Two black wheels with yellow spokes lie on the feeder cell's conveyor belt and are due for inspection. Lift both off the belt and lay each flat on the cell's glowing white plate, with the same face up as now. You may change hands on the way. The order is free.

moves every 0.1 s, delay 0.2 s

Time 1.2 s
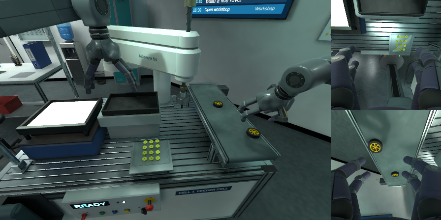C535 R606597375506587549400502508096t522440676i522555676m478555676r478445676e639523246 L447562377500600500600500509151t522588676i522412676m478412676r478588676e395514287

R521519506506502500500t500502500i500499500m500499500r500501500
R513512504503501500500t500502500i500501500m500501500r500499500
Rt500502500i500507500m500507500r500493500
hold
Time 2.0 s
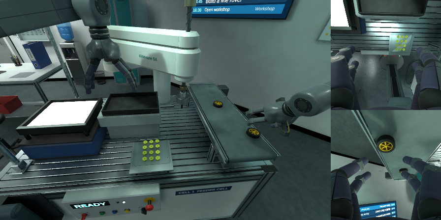C535 R617607378507579561401500512088t522446676i522553676m478553676r478447676e640525240 L447562377500600500600500509151t522588676i522412676m478412676r478588676e395514287

R500515507
R501524509
R500528509t500504500i500497500m500497500r500503500
R500525506i500494500m500494500r500506500
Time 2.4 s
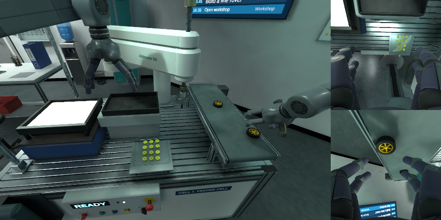C535 R617611381507579561401500512088t522446676i522553676m478553676r478447676e641527243 L447562377500600500600500509151t522588676i522412676m478412676r478588676e395514287

R500519503t500503500i500497500m500497500r500503500
R499513501t500505500i500493500m500493500r500507500
R499511500t500501500i500501500m500501500r500499500
R500506500
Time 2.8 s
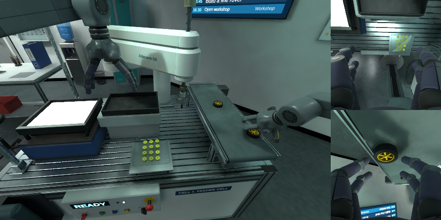C535 R617621383507579561401500512081t522449676i522549676m478549676r478451676e643534247 L447562377500600500600500509151t522588676i522412676m478412676r478588676e395514287

Rt500498500
hold
Rt500504500i500496500m500496500r500504500
Rt500512500i500488500m500488500r500512500
Rt500512500
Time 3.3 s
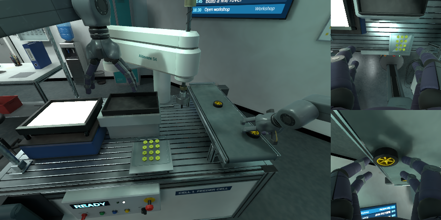C535 R617624383508579561401500512081t522450676i522550676m478550676r478450676e643536248 L447562377500600500600500509151t522588676i522412676m478412676r478588676e395514287

Rt500512500i500488500m500488500r500512500
Rt500512500i500488500m500488500r500512500
Rt500501500i500498500m500499500r500501500
Rt500506498i500489498m500494498r500506498
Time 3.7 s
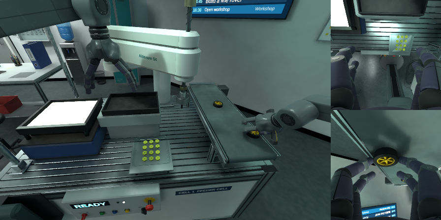C535 R617624383508579561401500512060t522461676i522540676m478539676r478461676e643536248 L447562377500600500600500509151t522588676i522412676m478412676r478588676e395514287

Rt500512496i500480495m500487496r500513496
R500499500t500518495i500475493m500480494r500520494
R500494500m500485496r500515496
R500488499t500520495i500472493m500489497r500511497
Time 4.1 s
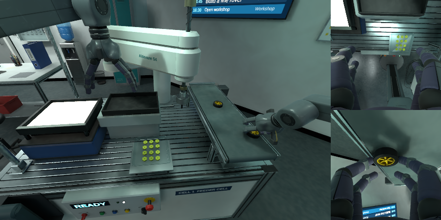C535 R617624383507579561401500512058t522462676i522539676m478530674r478470674e643536248 L447562377500600500600500509151t522588676i522412676m478412676r478588676e395514287

R499480497m500495499r500505499
R499475496
R499477495
R499483494
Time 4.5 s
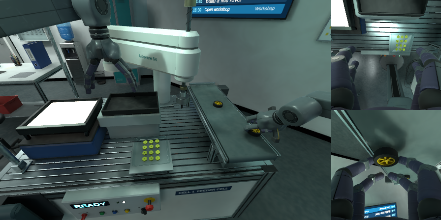C535 R617619382507579561401500512057t522463676i522539676m478514670r478486670e643533246 L447562377500600500600500509151t522588676i522412676m478412676r478588676e395514287

R500491496
hold
hold
hold
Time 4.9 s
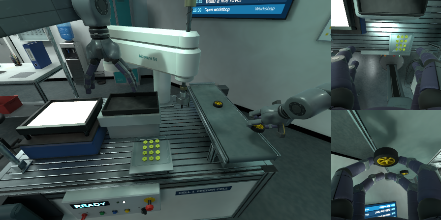C535 R617611381508579561401500512057t522463676i522539676m478513670r478487670e642528243 L447562377500600500600500509151t522588676i522412676m478412676r478588676e395514287

R491499497500498500500
R481499493500496500500
R472499489500491500500
R466499486500487500500
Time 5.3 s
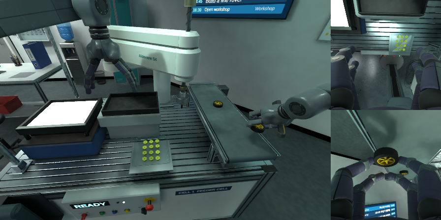C535 R615611380507579561401500511057t522463676i522539676m478513670r478487670e641528243 L447562377500600500600500509151t522588676i522412676m478412676r478588676e395514287

R465500486500485500500
R466501487500483500500
R467503487500484500500
R469506488500486501500
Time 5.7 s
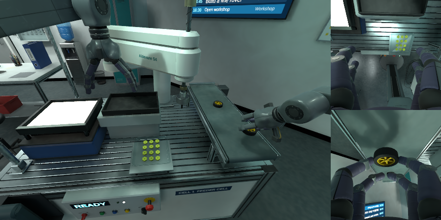C535 R601611375496579562400500494057t522463676i522539676m478513670r478487670e641527240 L447562377500600500600500509151t522588676i522412676m478412676r478588676e395514287

R475512491500488501500
R482518493500491500500
R490519496
R495519498
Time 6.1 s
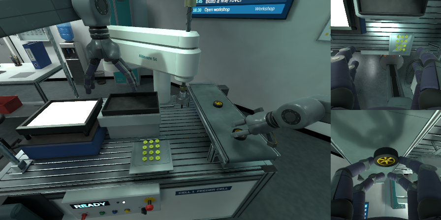C535 R587614370483579559404500472057t522463676i522539676m478513670r478487670e642530239 L447562377500600500600500509151t522588676i522412676m478412676r478588676e395514287

R498515499
R499512499t500515496i500479495
Rt500505499i500493499
R500502500t500499500i500501500m500501500r500499500
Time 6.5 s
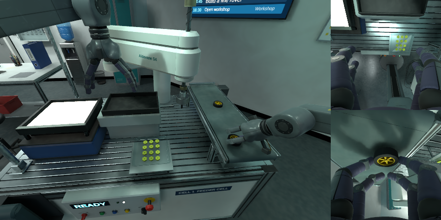C535 R584622368481579559405500469057t522463676i522539676m478513670r478487670e643532242 L447562377500600500600500509151t522588676i522412676m478412676r478588676e395514287

R500500500t500498500i500502500m500502500r500498500
Rt500497500i500503500m500504500r500496500
R500500500500499500500t500496500i500504500m500505501r500495501
Rt500488500i500511500m500525504r500475504
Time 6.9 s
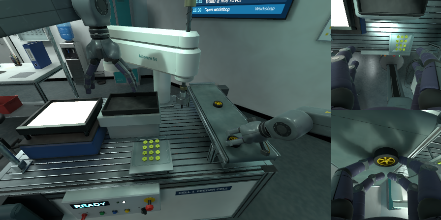C535 R584624368481579559405500469061t522461676i522541676m478513670r478487670e643533242 L447562377500600500600500509151t522588676i522412676m478412676r478588676e395514287

R500499500500500500500t500491500i500508500m500527505r500473505
Rt500497500i500504500m500525504r500476504
Ri500498500m500514502r500486502
Ri500497500
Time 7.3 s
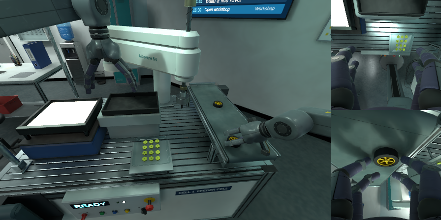C535 R584624368480579558405500468079t522451676i522549676m478532673r478468673e643533242 L447562377500600500600500509151t522588676i522412676m478412676r478588676e395514287

Rm500503501
hold
Rr500499501
hold
R500498500t500496500i500503500m500504500r500495500 L501500499t500496500i500504500m500504500r500496500
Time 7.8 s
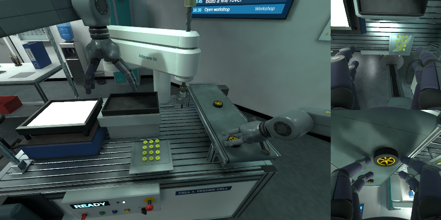C535 R584624368481579558405500468075t522453676i522547676m478546676r478454676e643533242 L447562377500600500600500509151t522588676i522412676m478412676r478588676e395514287

R500490499t500493500i500506500m500507500r500493500 L509502496500498499500t500488500i500512500m500512500r500488500
R501480497i500506500m500507500 L519505492501496499500t500488500i500512500m500512500r500488500
R502469493 L531509487501493498500t500490500i500511500m500511500r500489500
R503463491r500498500 L540511484502489496500t500494500i500511500m500511500r500489500
R504469496 L545513483502486495500t500495500i500511500m500511500r500489500e503497500
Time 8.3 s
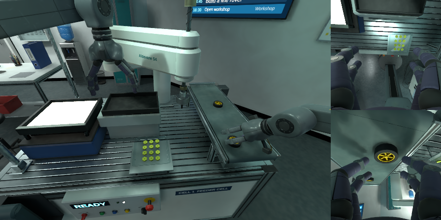C535 R585619368481579558405500468085t522447676i522551676m478551676r478448676e643531240 L452563375501600500599499512135t522577676i522423676m478423676r478577676e395514286

R504479504 L547513483502483495500t500495500i500511500m500511500r500489500e505496501
R505489521 L548513484501481494500t500494500i500511500m500511500r500489500e506497502
R505495537500499500500 L547514486501481492500t500492500i500511500m500511500r500489500e506497503
R503499537 L538511490501484493500t500492500i500504500m500504500r500496500
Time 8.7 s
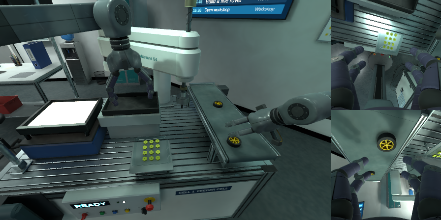C535 R586606367481579559405500468088t522446676i522553676m478553676r478447676e641526235 L471568369506600504594493532116t522570676i522435676m478435676r478565676e397513287

R502499529 L528508492500488494500t500491500i500505500m500505500r500495500
R501499524501500500500 L523506492500489495500t500491500
R500498523501499500500 L521505492500489495500t500499500i500508500m500508500r500492500
R503499521 L519504494500490496500i500501500m500501500r500499500
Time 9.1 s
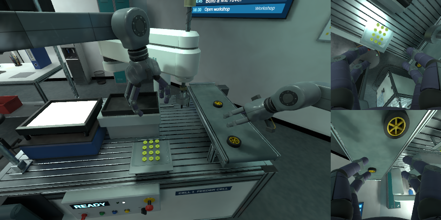C535 R587605381480579558406500467088t522446676i522553676m478553676r478447676e644540246 L488573363514599508583484554098t522560676i522444676m478444676r478556676e398512288

R504501518e495564519 L517505497500492496500t500501500i500501500m500501500r500499500
R502500517 L516504497500493496500t500487499i500516498m500516498r500484498
R500500516 L514504496499493497500t500498500i500499500m500499500r500501500
R499498515 L513503496499493497500t500498500
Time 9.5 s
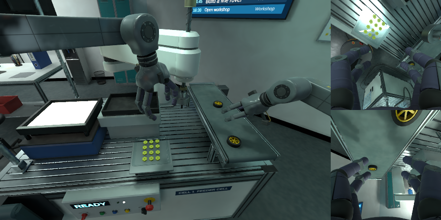C535 R589605390479579558406500466088t522446676i522553676m478553676r478447676e644566255 L497576361519598511572479566092t522558676i522448676m478448676r478552676e400511289

R500500515 L513503496500493496500
R502500519 L519504496500490495500i500495500m500495500r500505500e506496500
R503500531 L531508494499484493500e512494502
R504501543500500500500 L542511493498479491500e517495505
